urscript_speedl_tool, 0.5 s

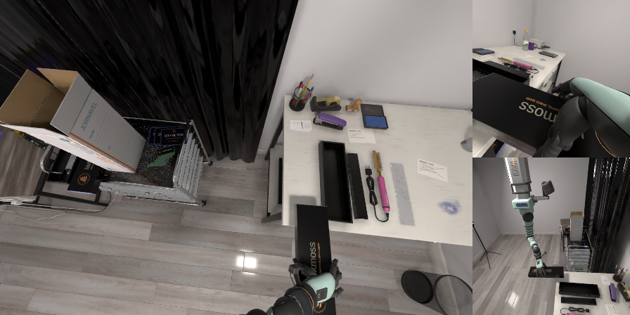R 266 704 -108, 14 90 41, 99 -12 -8, 96, tips 12 -15 121, 27 115 120, 5 107 125, -16 109 121, -44 122 85. Base. Camera 798, 0 93 36, 100 0 0

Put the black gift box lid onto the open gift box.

speedl(in_tool([0.000, 0.000, 0.000, 0.00, 0.00, 0.00]), a=5)
rq_move(0)
set_thumb([0.000, 0.000, 0.000])
set_index([0.000, 0.000, 0.000])
set_middle([0.000, 0.000, 0.000])
set_ring([0.000, 0.000, 0.000])
set_little([0.000, 0.000, 0.000])
set_base([-0.002, 0.182, 0.000])
